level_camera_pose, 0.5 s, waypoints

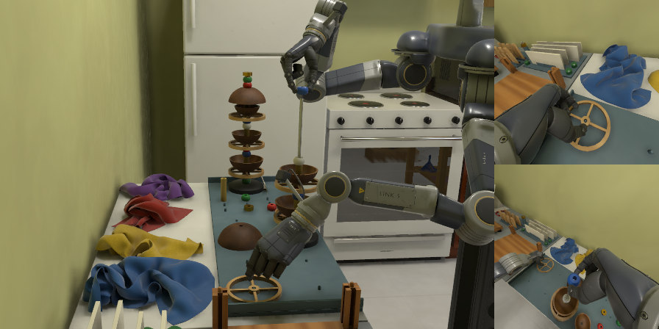R 138 189 1318, 13 91 -40, -95 0 -31, 12, tips 15 29 124, 15 67 125, 7 45 63, -10 43 56, -22 42 51. L 32 536 1027, -33 90 27, 63 0 78, 22, tips 15 -21 124, 15 -73 125, 6 -44 74, -10 -40 66, -22 -39 60. Base. Camera 601, 0 28 96, 100 -1 0
R534547580513591460405500469012t500500500i500500500m500500500r500500500l500500500 L508634507467590527563500578022t500500500i500500500m500500500r500500500l500500500 B500500500

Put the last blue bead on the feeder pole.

R535573580513591460405500469000t501513497i503487497l501500500 Ll500499500
